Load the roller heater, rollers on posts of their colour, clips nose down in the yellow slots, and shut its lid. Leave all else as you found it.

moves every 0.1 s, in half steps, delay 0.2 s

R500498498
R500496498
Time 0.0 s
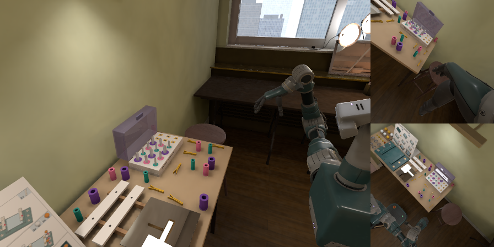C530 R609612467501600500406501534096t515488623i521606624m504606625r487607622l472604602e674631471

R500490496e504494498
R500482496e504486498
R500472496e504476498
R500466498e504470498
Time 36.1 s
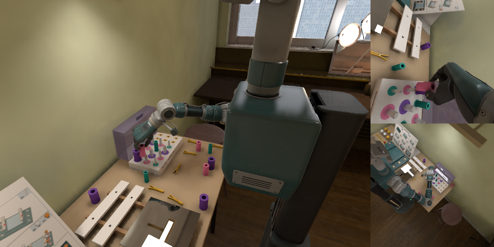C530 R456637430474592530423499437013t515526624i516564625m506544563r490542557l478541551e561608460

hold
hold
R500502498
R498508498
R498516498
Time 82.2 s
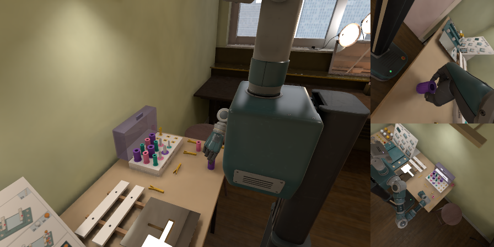C530 R537659432480598507463499407018t515523624i515567625m507544571r490540563l479539557e625604423

Rm500500497r500500497l500500498
Rm500500497l500500498
Rm500500497r500501497l500500498
hold
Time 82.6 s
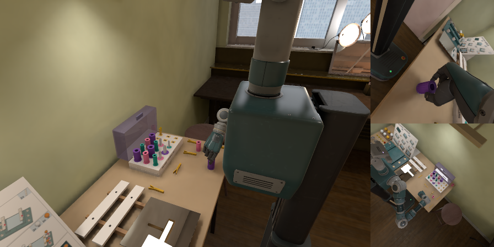C530 R537659433480598507463499407018t515523624i515567625m507544567r490540559l479540554e625604423

R492490499m500501497l500501498
R482474502
R459460509502498500500r499501499
R430454518
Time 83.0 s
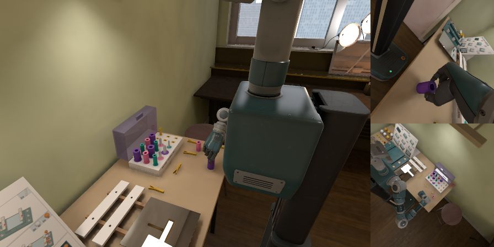C530 R536657433480598506463499407018t516522624i515567625m507545563r490541557l478541552e624604424

R409456526
R400458529r500502499l500501499
R400460529
R400460529
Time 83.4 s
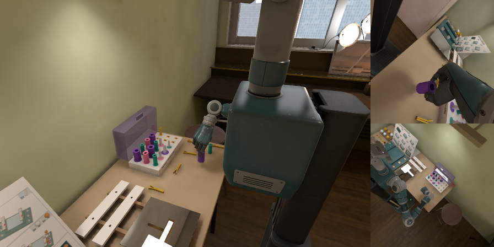C530 R519649438480598507464499407018t516522624i515567625m507545563r490542556l478541551e611605440

R400462529
R400464529500502502500e405494560
R400466529e402500545
R402468529e400506533
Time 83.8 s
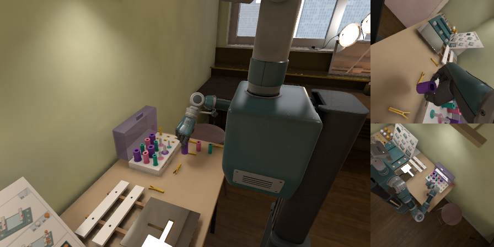C530 R499642444481598507464499407018t516522624i515567625m507545563r490543556l478542551e592603455

R411474526500500502500
R427486520
R452494513
R479498506
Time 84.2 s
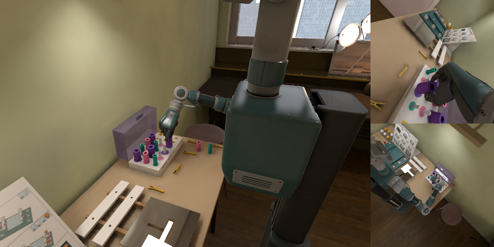C530 R480637449481598506465499407018t516522624i515567625m507545563r490543556l478542551e573605460

hold
hold
hold
hold
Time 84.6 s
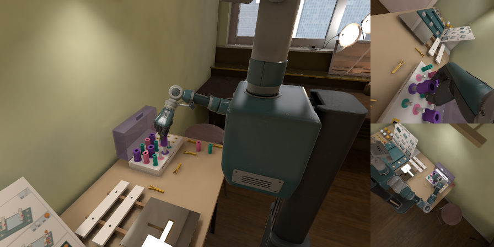C530 R477637450480598506465499407018t516522624i515567625m507545563r490543556l478542551e570605460

hold
R502498496t500512497
hold
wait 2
R500502496500500498500
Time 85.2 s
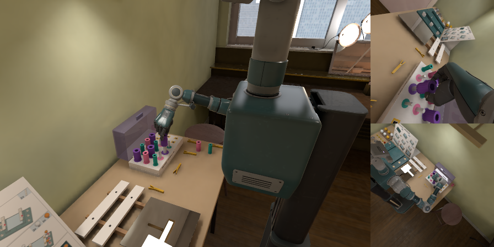C530 R478637450480598506464499407018t515523624i515567625m507545563r490543556l478542551e571605460

R500508496500500496500
R498514496
R500518498
R500528498
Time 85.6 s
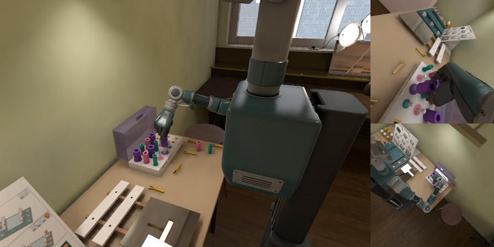C530 R477639450482598506465499406018t515523624i515567625m507545563r490543556l478542551e570606460

R502538498t500509498i502491498
R500542498t500503500i501497500
R500536498t500499500i500501500
R502524498t500499500
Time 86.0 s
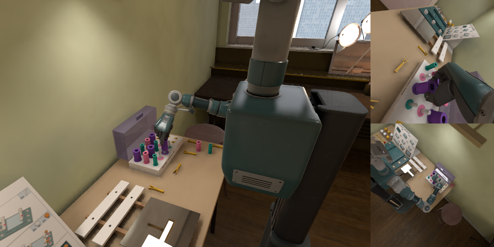C530 R477646450482598506464499407019t515522624i515568626m507545563r490543556l478542551e570608459

R502510498t500498500i499502500
R500502498t500498500i500502500
Rt500496500i500504500
Rt500499500m500500501r500499501l500500501
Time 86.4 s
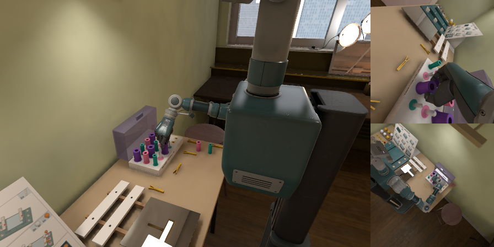C530 R477649450482598506464499407022t515520624i515570626m507545563r490543556l478542551e571609458

Ri500503500m500499505r500498503l500498504
R502496496m500498507r500498506l500499503
R503478494m500499507r500500505l501498505
R509460495500500498500t500503500i501496500m499500507r500499507l501498506
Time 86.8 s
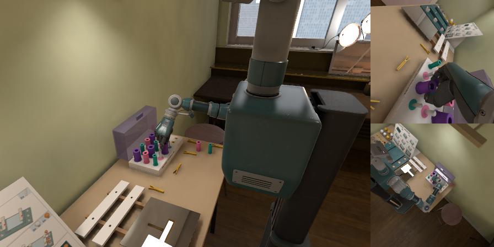C530 R477649450482598506464499407025t515519624i515574626m507543568r490541559l478541554e570609458

R537466492497498492500t500505500i501494500l501499505
R569490492494498483500t500505500i500494500
R589514500490496479500t500504500i500494500
R591524512491496477500t500504500
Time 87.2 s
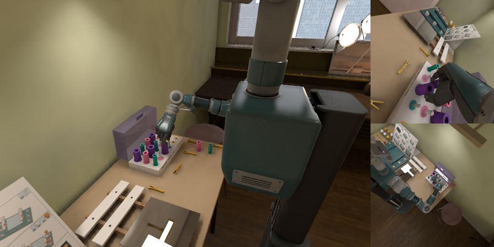C530 R484644449487599504465500406018t515523624i516569626m506543574r490540566l479539560e575605460

R584536526491496477500t500504500
R575546535493496477500t499500500i500498500
R560558543493496477500t500504499i500494498m500500499r500500499l500500499
R545562543493496477500t500502500i500499500m500501500r500500499l501500500
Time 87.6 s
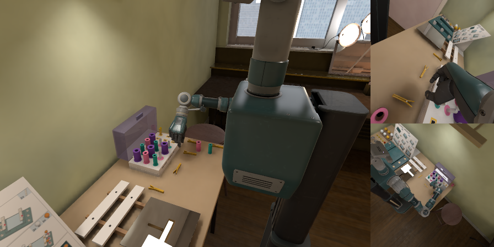C530 R502651454503600498468499405012t515527624i516565626m506543574r490540566l479539560e583601461

R525560531492498481500t500503499i500498499
R510552515496498485500t500506499i500495499m500500498r500500498l500500499
R502532502t499500500i499502500m500500501r500500501l499500500
R500510498500500496500t500498501m500500501r500500501
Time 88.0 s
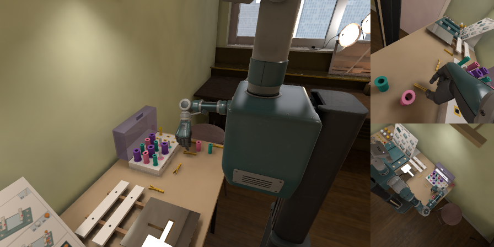C530 R509664461516598493469498405007t515531623i516561624m506544574r490540565l479539559e579603460

Rt500497501l500500501
hold
R500500498l501500500
R500510496
R502520496t500503500i500499500
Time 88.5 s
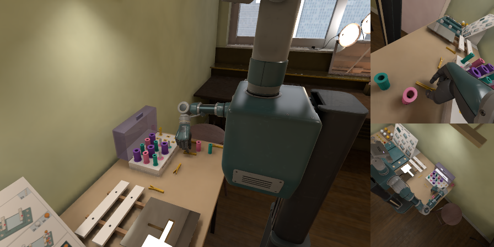C530 R509665461518598493470498405010t515529624i515564625m506544575r490540566l478539560e578604460

R502522496502500502500t500505500i500497500
R502516496t500505500i500496500
R500508496t500505500
R500504498t500504500i501496500
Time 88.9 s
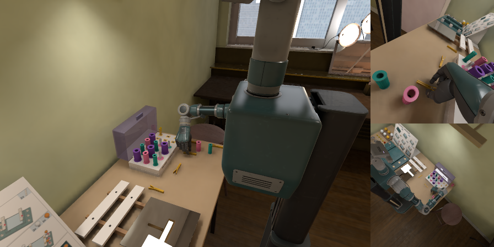C530 R509669460517598493469499405006t515532624i515562625m506544575r490540566l479539559e578606459

Rt500504500i501496500
Rt499505500i500496500
hold
R502502496t500504498i500497499m500500499
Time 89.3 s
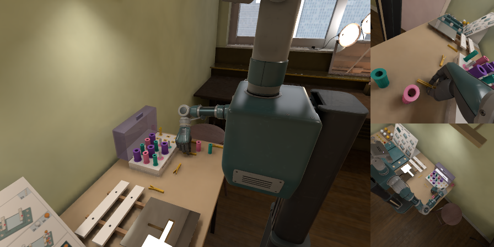C530 R509670461517598493470499405000t516536625i516558625m506544575r490540566l479539559e577606459

R502500496t500508497i501493497m500500497r500500498l500500498
R503484494502500504500t501511496i502489496r500500497
R501464494503500510500t501511496m500500497r500500497l501500497
R496450498508500521500t501508498i501493498m500500497r500500497
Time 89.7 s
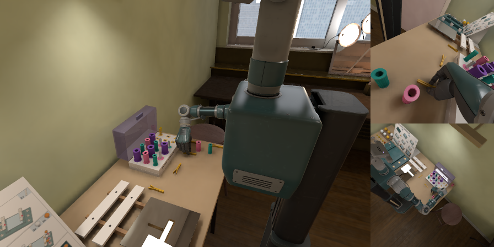C530 R509670460517598493470499405000t515538624i516557625m506544573r490540565l479539558e578605459

R490446503511500531500t500504499i500496499m500500497r500500497l501500498
R479450508512500536500m500500497r500500497l500500498
R468456513512502536500m500500497r500501498
R462466518512502536500l500501499
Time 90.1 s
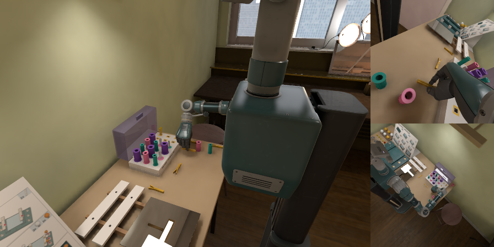C530 R507660461500600499469499405000t515538624i516557625m506544569r490540561l479539556e586600460

R458472519514502538500
R456478519514502538500
R454484519514502536500
R453488521514500536500
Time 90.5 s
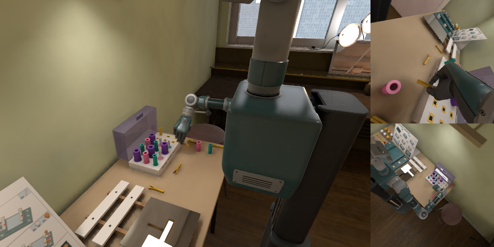C530 R498653466475596508468500405000t515538624i516557625m506544567r490541560l479540554e589602457

R453490523514502538500
R453490525514502538500
R453492525514502536500
R451494525514502536500
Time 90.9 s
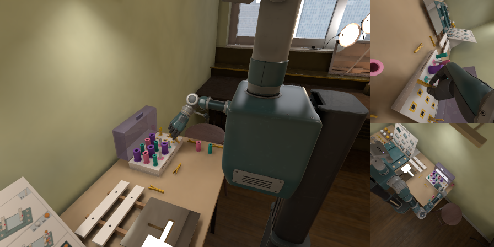C530 R487651471452586517466500406000t515538624i516557625m506544567r490541560l479540554e588609453

R451498523514502538500
R451498525514502538500
R453500525514502536500
R451500525514502536500
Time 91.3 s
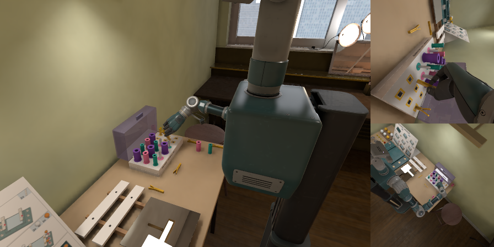C530 R476649477432569525465500406000t515538624i516557625m506544567r490541560l479540554e583617448

R453502523514502536500
R462506518511500529500
R472508513509500523500
R485506506
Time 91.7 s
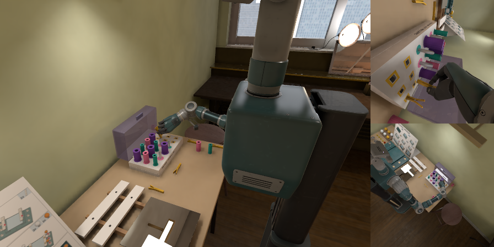C530 R465649482418547532464500407000t515538624i516557625m506544567r490541560l479540554e575624442

hold
hold
hold
hold
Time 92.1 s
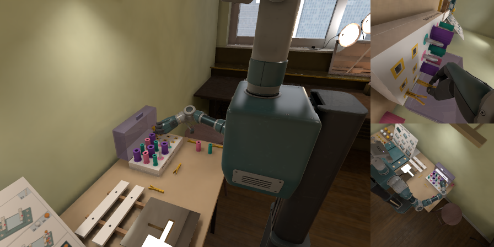C530 R462650484415540533464500407000t515538624i516557625m506544567r490541560l479540554e573626441

R504498496498502500500
R506500497496504498500
R506500497494504497500
R504498498496502498500
R502498498
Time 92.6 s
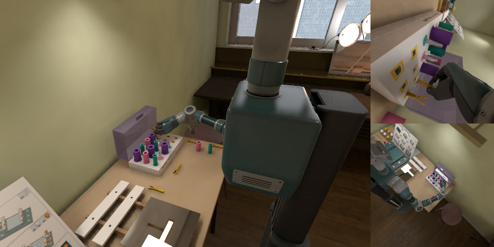C530 R463650484416542534462499407000t515538624i516557625m506544567r490541560l479540554e574626441

hold
hold
R503500494503500506500
R507502495505502511500
